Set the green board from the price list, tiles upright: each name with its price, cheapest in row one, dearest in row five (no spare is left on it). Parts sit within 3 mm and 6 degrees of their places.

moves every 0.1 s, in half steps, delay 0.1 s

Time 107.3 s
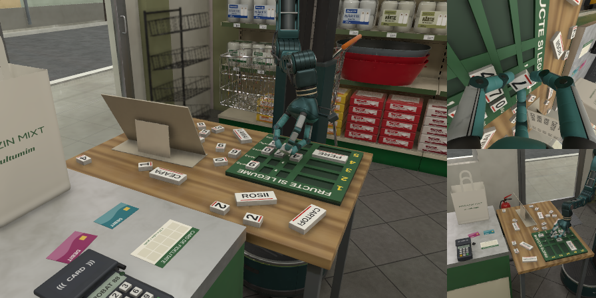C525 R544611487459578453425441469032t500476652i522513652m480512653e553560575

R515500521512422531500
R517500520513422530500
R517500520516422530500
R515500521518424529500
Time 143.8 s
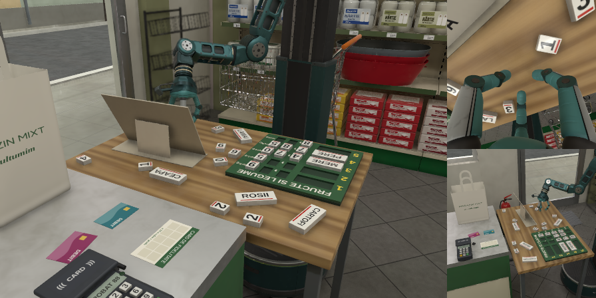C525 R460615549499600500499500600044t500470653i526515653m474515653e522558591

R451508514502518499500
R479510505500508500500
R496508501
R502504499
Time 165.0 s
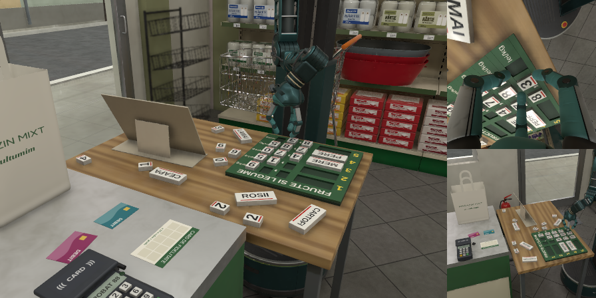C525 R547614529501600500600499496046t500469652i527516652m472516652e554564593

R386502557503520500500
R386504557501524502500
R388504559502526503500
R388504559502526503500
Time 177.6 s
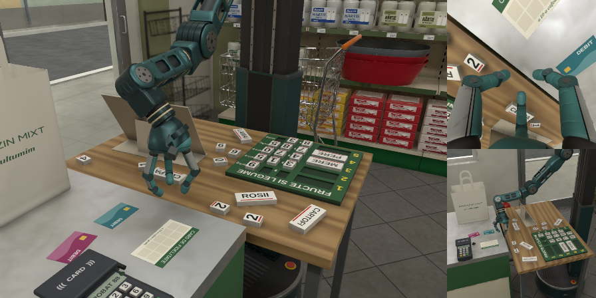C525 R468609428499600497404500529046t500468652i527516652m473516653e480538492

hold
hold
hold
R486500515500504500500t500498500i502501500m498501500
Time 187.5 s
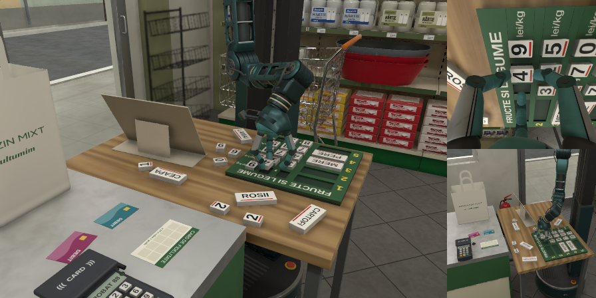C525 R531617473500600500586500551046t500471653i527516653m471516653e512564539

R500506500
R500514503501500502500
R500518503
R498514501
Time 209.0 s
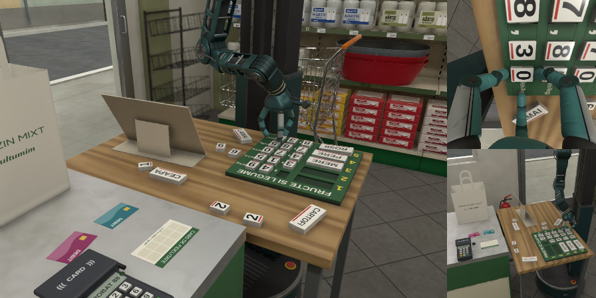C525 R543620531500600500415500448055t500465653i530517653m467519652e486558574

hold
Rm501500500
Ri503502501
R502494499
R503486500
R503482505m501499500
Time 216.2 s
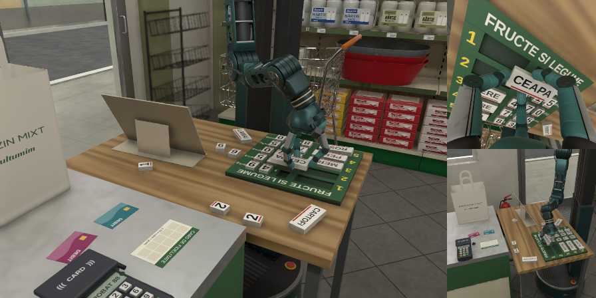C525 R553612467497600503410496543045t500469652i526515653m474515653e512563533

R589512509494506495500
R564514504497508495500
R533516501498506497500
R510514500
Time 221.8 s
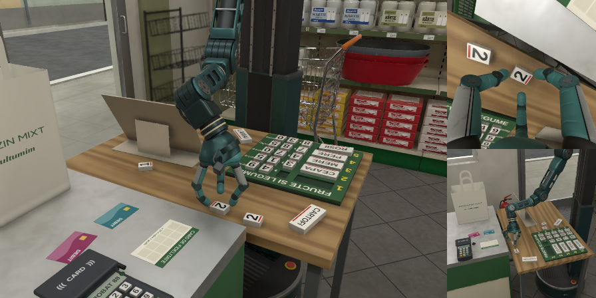C525 R496617430500600500414500551049t500467652i528516653m472516652e496551503

R502516499t500505499i493496498m506496498
R499518498t500501500i498499500m501499500
R499518498t500504499i494497499m505497499
R500514500t500499501i502501501m498501501
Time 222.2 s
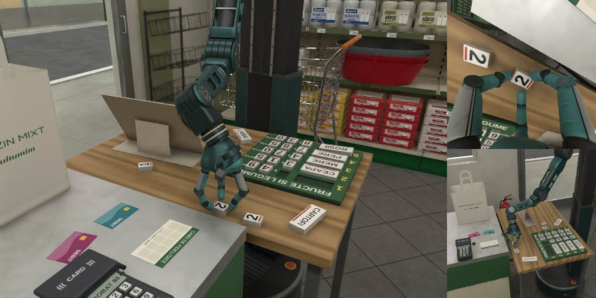C525 R496621429500600500414500551041t500470652i524514652m475514652e496550501

R501508502
hold
Ri502501500
hold
hold
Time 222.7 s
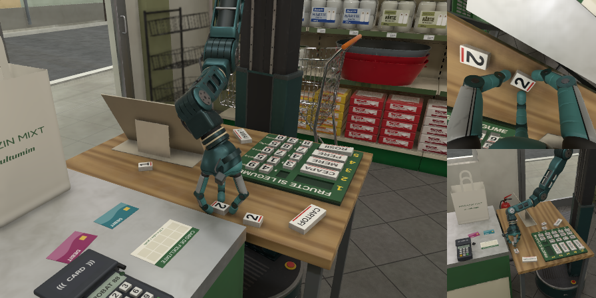C525 R497623429500600500414500551044t500469653i526515652m474515652e496549501

Rt500505500i497498501m503498501
hold
Ri496498500m504498500
Ri496498500m504498500
Rm503498499
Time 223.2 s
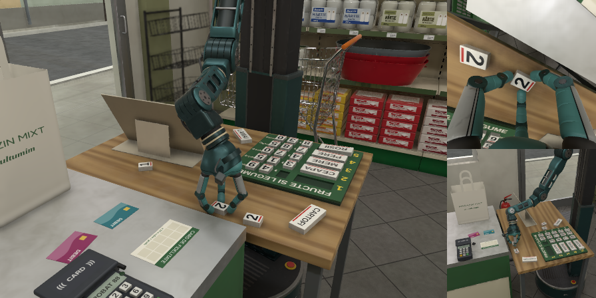C525 R497623429500600500414500551036t500474653i523513653m477513653e496549501

Ri498499500
Ri498499499m502499499
Rm503498499
Ri498499498
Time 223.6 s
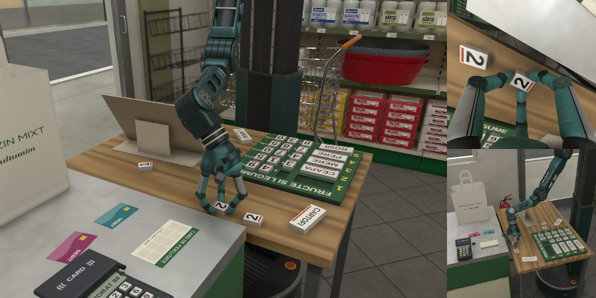C525 R497623429500600500414500551033t500474653i521512653m479512653e496549501

Ri497498498m504498499
Rm504498499
Ri496498499m505497499
R500498500
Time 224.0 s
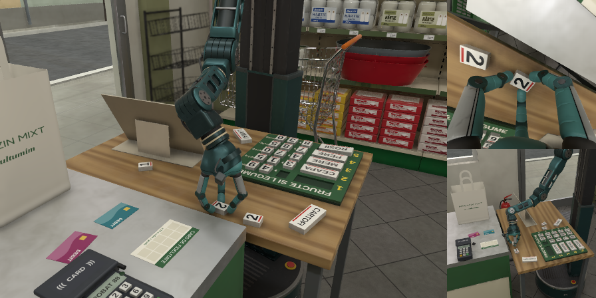C525 R497623429500600500414500551033t500474653i521512652m479512653e496549501

R500484500
R500470500497494502500
R505470504486476512500
R510478508477456523500
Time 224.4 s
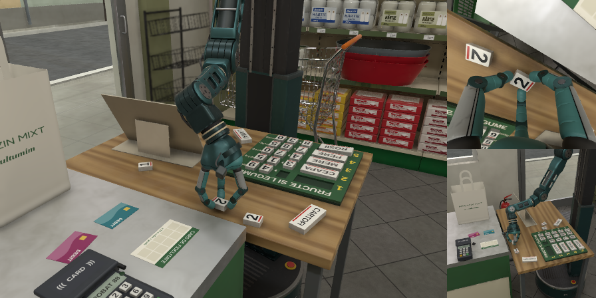C525 R497618429498600498412500547032t500474653i521512652m480512653e496550502

R516482513473442531500
R520480515469432536500
R523482518469428536500
R522482521472428537500
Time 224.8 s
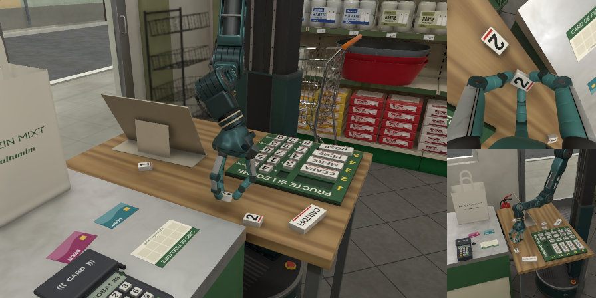C525 R500614431482594472402483506032t500474653i521512652m480512653e501556512

R524486524475428537500
R528490527476426539500
R529494528479426539500
R531494530482424537500
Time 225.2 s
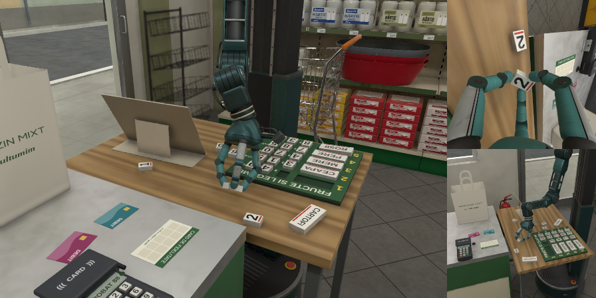C525 R505611436481580444420454462032t500474653i521512652m480512653e505561526

R531496530485424538500
R529498531485424538500
R529500531488424538500
R532500531490422538500
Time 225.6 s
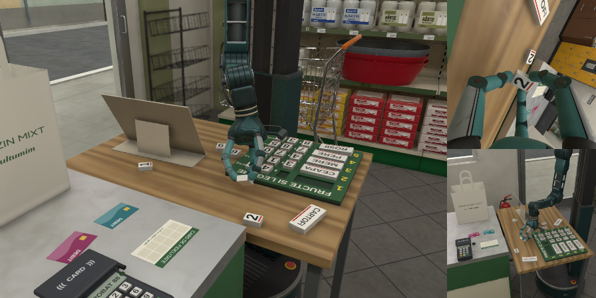C525 R512610442496569428466432436032t500474653i521512652m480512653e507564537

R532500531492422537500
R531500530494424536500
R531502530495424535500
R531502530496422537500
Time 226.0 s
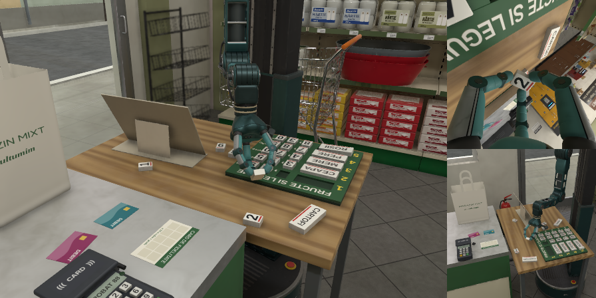C525 R519610449519567429524426437032t500474653i521512652m480512653e507564544

R531500530498422538500
R529500528498422538500
R531500527499422537500
R530502525500422539500
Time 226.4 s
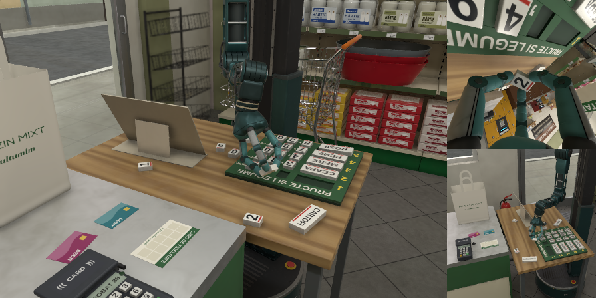C525 R526610455537574444572439467032t500474653i521512652m480512653e507564546

R529502524502422538500
R527502525502422538500
R526502523503422539500
R526502523503424539500
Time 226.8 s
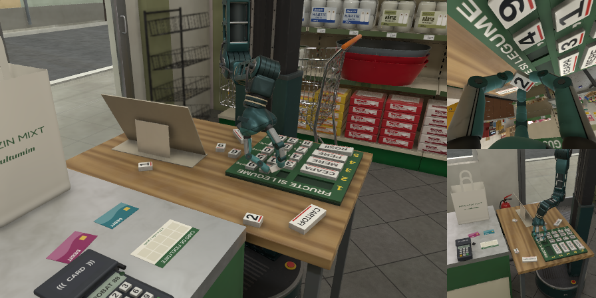C525 R532611461540586469592463515032t500474653i521512652m480512653e507564545

R525504522504424541500
R524506520505426543500
R521508517507426541500
R518510515509432540500
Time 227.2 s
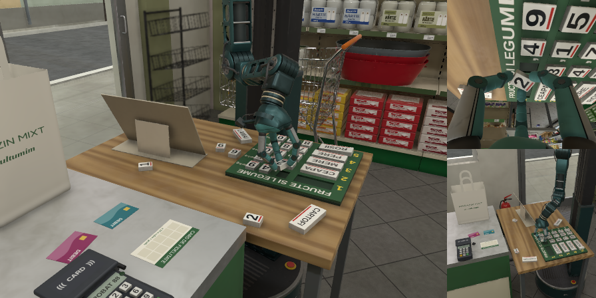C525 R537612466522597490577489563032t500474653i521512652m480512653e509564543

R512510511507444534500
R509508506506460525500
R502510503503478515500
R501512502501490504500
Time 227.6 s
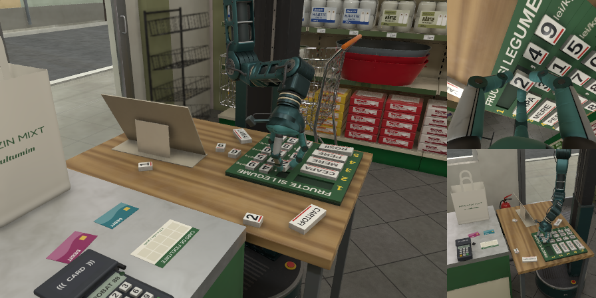C525 R539615468501600500550500587032t500474653i521512652m480512653e512564540

R500510500
R498506501
hold
R500502500
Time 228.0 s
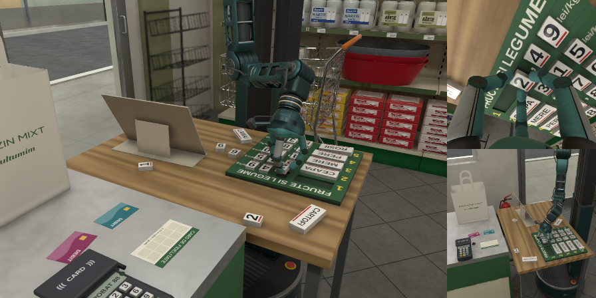C525 R539616469500600500548500588032t500474653i521512652m480512653e512564540

hold
hold
R500506500501498502500
R501514502501496502500
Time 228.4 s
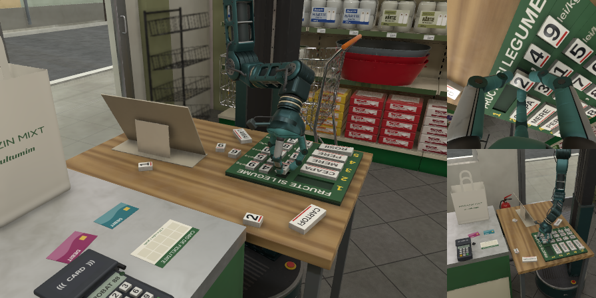C525 R539617469500600500548500588032t500474653i521512652m480512653e512564540

R501516502
R500516500
R500510500
R500504500
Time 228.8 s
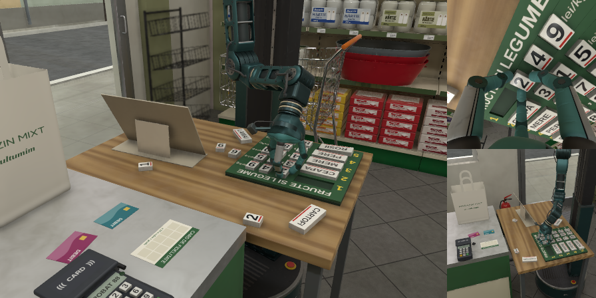C525 R539620469500600500546500589032t500474653i521512652m480512653e512564540

R500502500i499499500m500500499
Rm499501499
Rt500501499i498499499
Ri497498499
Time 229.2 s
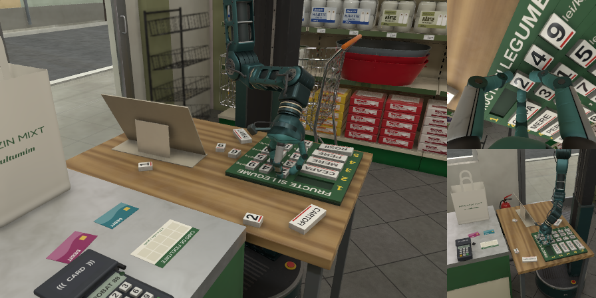C525 R539620469500600500546500589033t500474653i521512653m479512652e512564540

hold
Rt500500501i499500500
Rt500499500i501500500
Rt500498500i502501500m499501500
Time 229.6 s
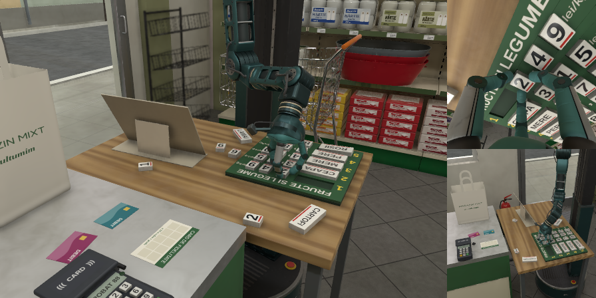C525 R539620469500600500546500589033t500474653i521512652m478513652e512564540

Rt500497500i503501500m498501500
Rt500497500i503502500m497502500
Rt500495500i506504500m495503500
Ri506504500
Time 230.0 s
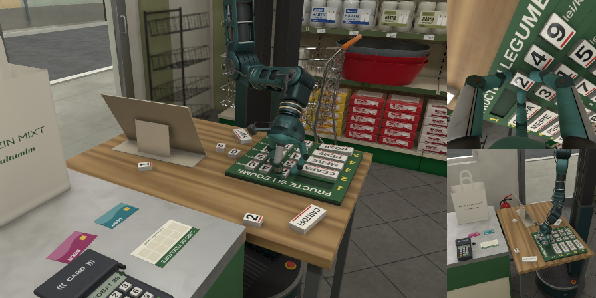C525 R539620469500600500546500589039t500471652i523514652m476514652e512564540

Rt500498500i505503500
Ri503502500
hold
hold
R500496500i501501501
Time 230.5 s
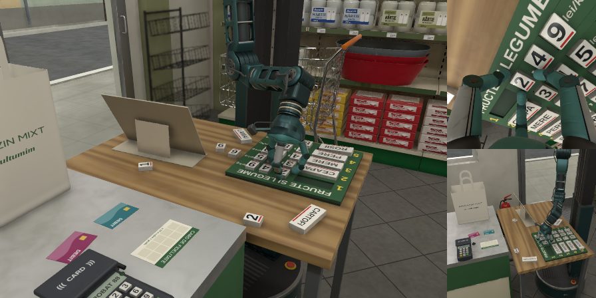C525 R539620469500600500546500589048t500468652i529517652m473516652e512564540

R500484497500498500500t500503499i498499499m503498499
R501470487497496500500t500506498i493496498m507496498
R506466459496494501500t500499500i498499500m499500500
R512474430496490501500t500497501
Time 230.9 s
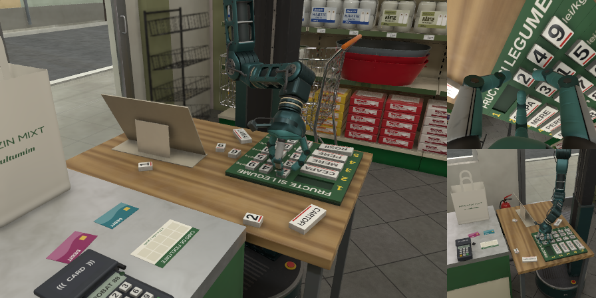C525 R539616467500600499545501590040t500472651i525515651m477513651e512564540

R517486403496486501500
R520498386497486502500m498501501
R520502379498486501500
R520504379500484500500
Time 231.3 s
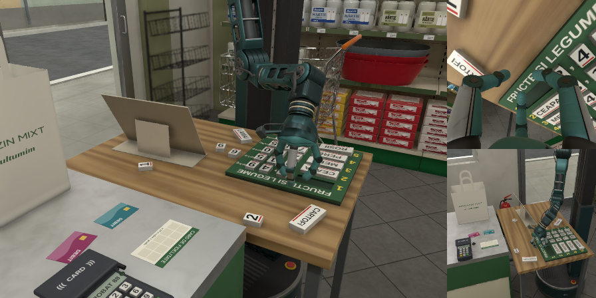C525 R543614445499600497536503593046t500468652i527515652m473516652e519560525

R517504385500484500500
R516502394502484499500
R512506423503486498500
R507512454502490499500
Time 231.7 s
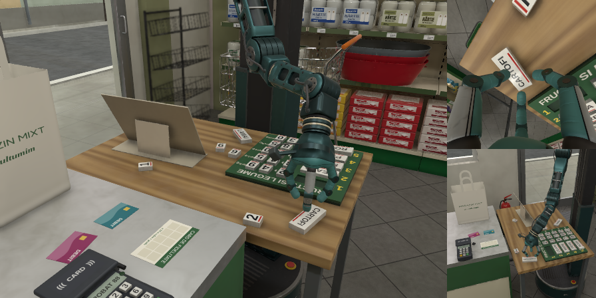C525 R547614422499600499524501597046t500468652i527515652m473516653e526549502

R503514483
R500508497
R501504502500500500500
hold
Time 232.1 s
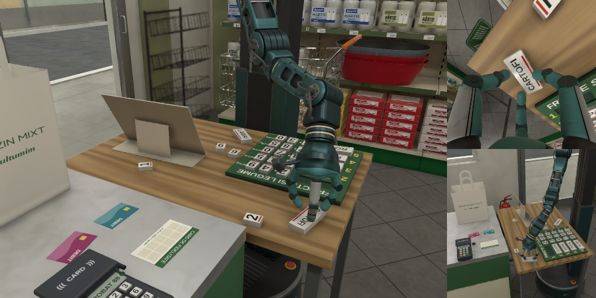C525 R547617418500600500521500598046t500468652i527515652m473516653e528543495

hold
hold
R500504500500498500500t500494500i506503500m495503500
R503508500t500490500i510506500m491505500
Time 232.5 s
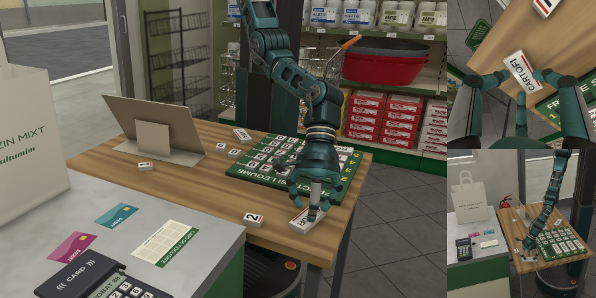C525 R547617418500600500521500598047t500468652i527516652m472516653e528542495

R503512500499498498500t500491500
R502516499i505503500
R499520498
R499518498
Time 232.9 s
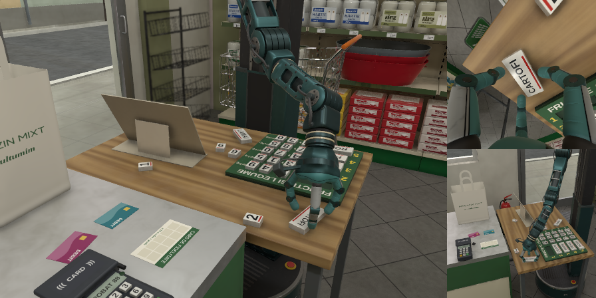C525 R548620418500600500520500598067t500458652i536521652m464521653e528542494

R500514500
R500508500
R500502500
hold
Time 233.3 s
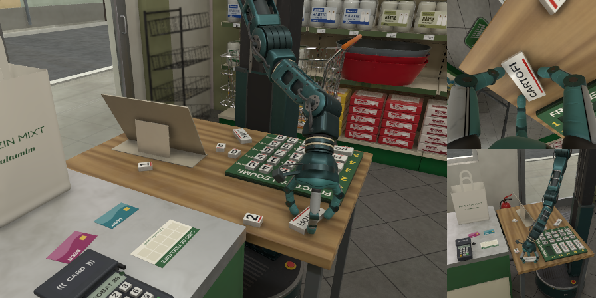C525 R548623418500600500520500598067t500458652i536521652m464521653e529540492

hold
Rt500507500i495497500m505497500
hold
Rm505497500
Ri497498500
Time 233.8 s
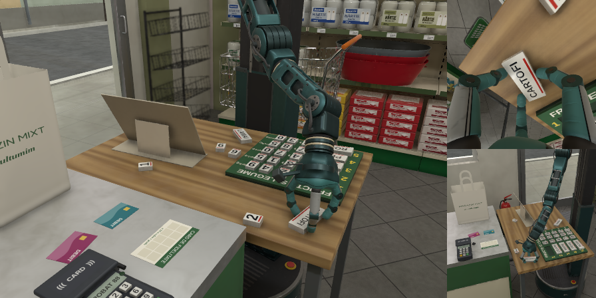C525 R548623418500600500520500598057t500464652i532519652m468519653e529540492

Ri497498500m502499500
Rt500501500i495497500m503498500
Rt500502500
Ri495497499m504498499
Rt500503500i494497499m504497499
Ri494496498
Rm503498498
Rt500502499
R500498500
R501482502500502500500
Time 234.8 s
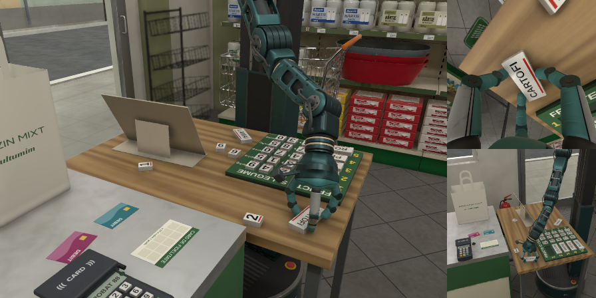C525 R548623418500600500520500598053t500466653i531518653m470517652e529540492

R500462507502510499500
R505452528505532497500
R512452552510554493500
R517464573513570491500
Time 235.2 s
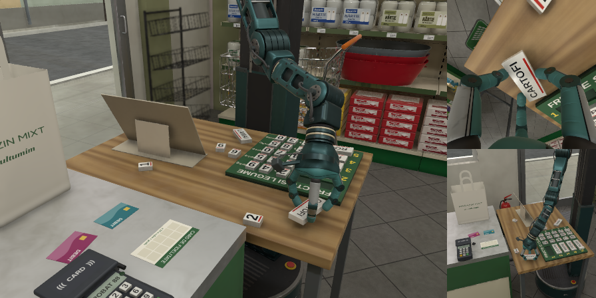C525 R548616420501600501530499595053t500466652i531518653m470517652e528544496

R518478585514578492500
R520492591515582497500
R521500590513582501500
R522506587507582510500
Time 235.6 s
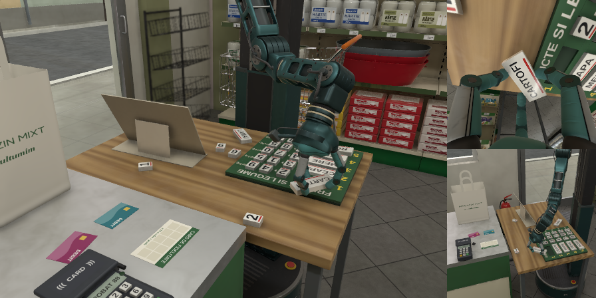C525 R552611438509599507575488565053t500466652i531518653m470517652e530548504

R522512580501578516500
R517516563497566517500
R511518544493548515500
R505518521494528509500
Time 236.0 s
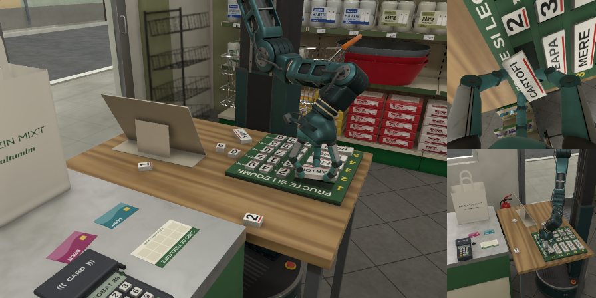C525 R556613454504600503599495515053t500466652i531518653m470517652e534550509

R500516507498512504500
R500510500
R500506500
hold
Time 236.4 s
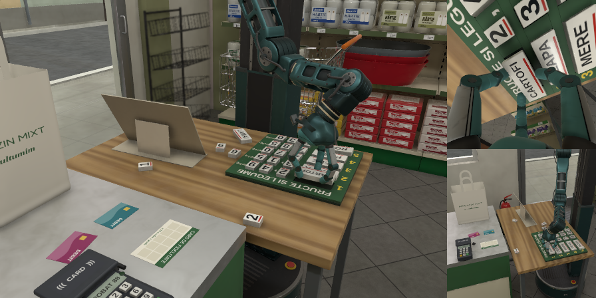C525 R557616457500600500600500502053t500466652i531518653m470517652e535550510

hold
hold
R498508501
R498516501
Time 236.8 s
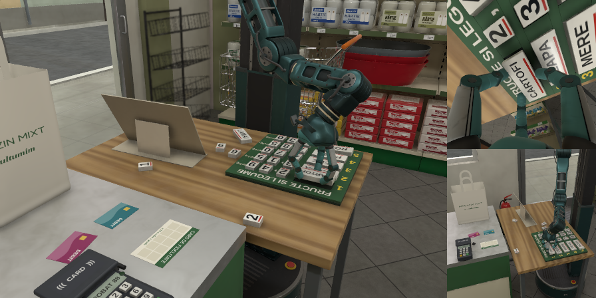C525 R557616457500600500600500502053t500466652i531518653m470517652e535550510

R498518501
R500514500500498500500
R500508500
R500504500
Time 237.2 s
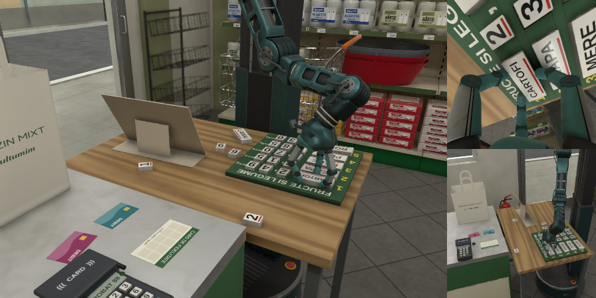C525 R557620457500600500600500503053t500466652i531518653m470517652e535550510

hold
Rt500499500m499500501
Rt500498500m500500501
hold
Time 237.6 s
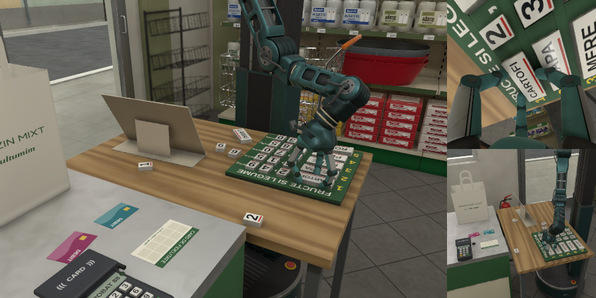C525 R557620457500600500600500503054t500465652i531518653m470517652e536549509

Ri496497499
Rt500501500i499499500
Rt500501500i501500500m499500500
R497502500t500499500i501501500m498501500
Rt500498500i502501500m497501500
Rt500497500i502501500m497502500
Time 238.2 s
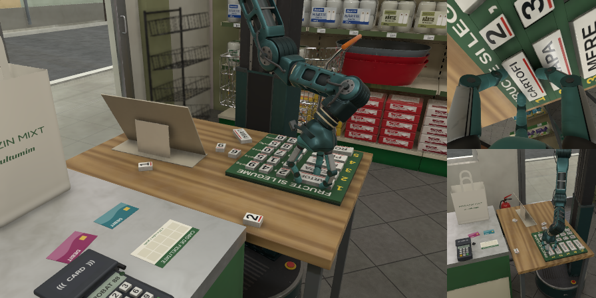C525 R557620457500600500600500503056t500464653i532518653m469518652e535550509

R500502500t500496500i504503500m495503500
Rt500496500i505503500m495503500
Rm495503500
Ri505503500m496502500
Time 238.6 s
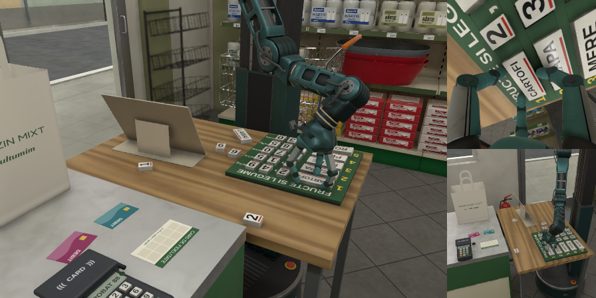C525 R556620457500600500600500503063t500460653i534519652m466520652e535549509

hold
Ri505503501m498501501
R500500500i505503501
R499494498
R499488498i505503501
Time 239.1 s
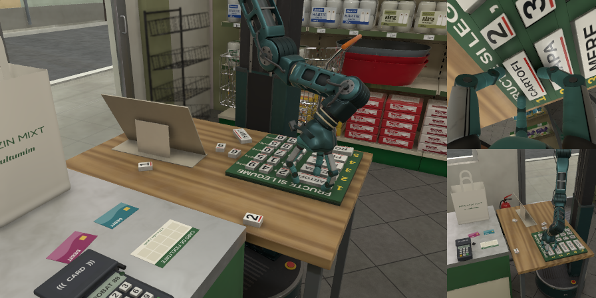C525 R556620456500600500600500503067t500459652i535520652m463522652e535549509

R497484495m501499500
R494484492i499500500m502499499
R495482493i497498500
R498482497
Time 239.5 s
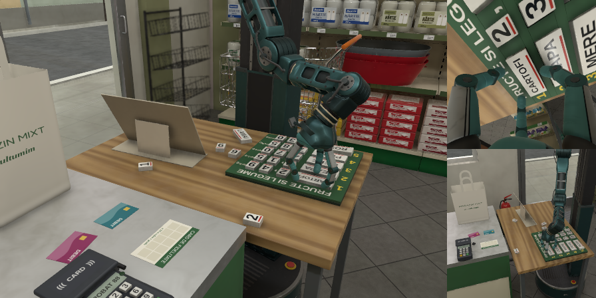C525 R556617456500600500600500503070t500459652i539523653m463522653e535550509

R499478498
R500476500
R500482500
hold
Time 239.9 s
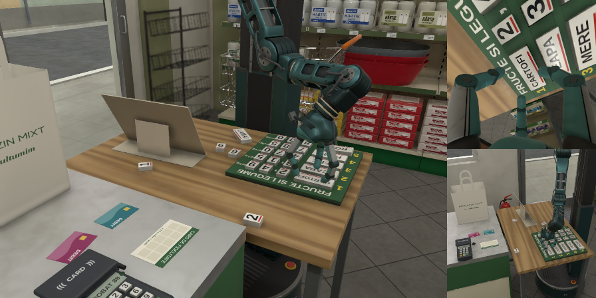C525 R555613455500600500600500503067t500458653i536521653m464521652e535550509

hold
hold
R504500502490508492500t500494500i505503500m495503501
R507498507479516483500t500489500i510505500m490505501
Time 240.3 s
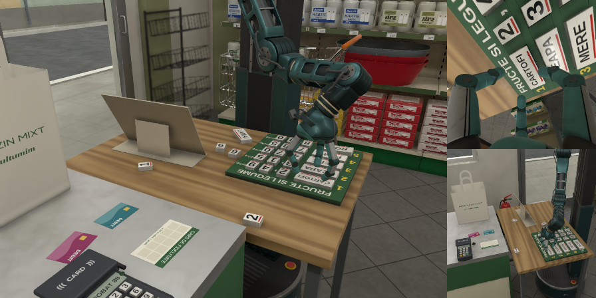C525 R556612455500600499600500503067t500458653i536521653m464521652e535550509

R511490519468526471500t500484500i514508500m487508500
R512480528461538459500t500483500i515509500m485509500
R512472538460550450500t500483500i516509500m484509500
R512466545465556446500t500485500i516509500m484509500
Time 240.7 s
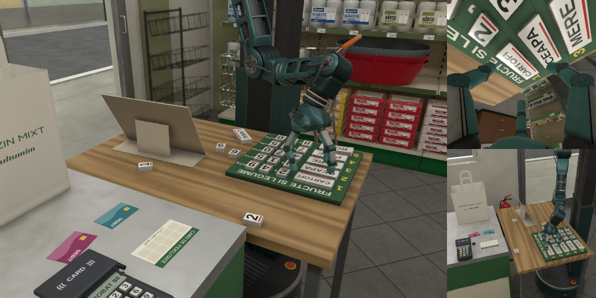C525 R559609458521594472595474483104t500439653i552530653m448530653e526558522

R512464548475558444500t500484500i516509499m485509499
R512466548484560443500t500486500i512507499m487507499
R510470549496562442500
R509472552505564441500t500495500i503502500
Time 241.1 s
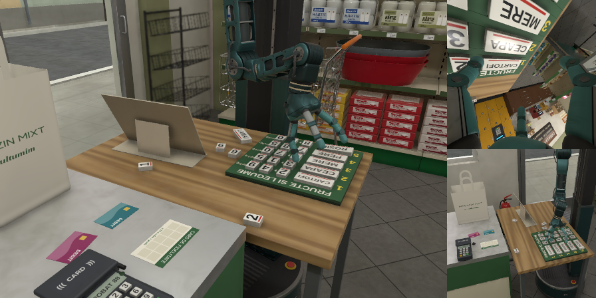C525 R562601468537575445562436455146t500419653i570541653m429541652e513564540

R508472550513564442500
R509474548520562445500
R508476546527560447500t500501500
R508476546533560450500
